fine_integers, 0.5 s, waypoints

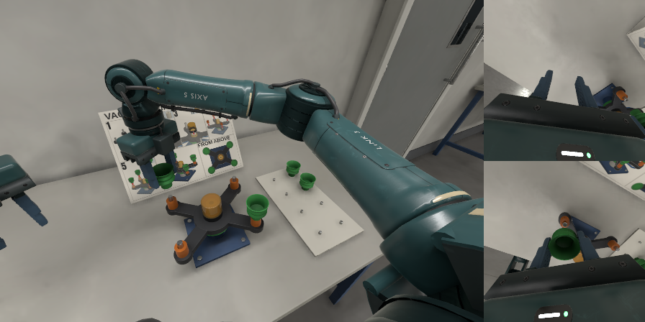R 489 -9 199, -1 0 -100, 63 -77 -1, 48. L 440 233 203, 0 0 -100, 50 -87 0, 44. Base. Camera 108 -36 493, 73 -33 -60, -42 -91 0
48863,-879,19910,-29553,-10528,154,4821,43991,23274,20287,-30344,-8090,-6,4435,0,0,0

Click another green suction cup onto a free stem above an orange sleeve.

49428,-744,16966,-29554,-10520,157,3719,43991,23276,20290,-30331,-8091,-2,4435,1,7,-1
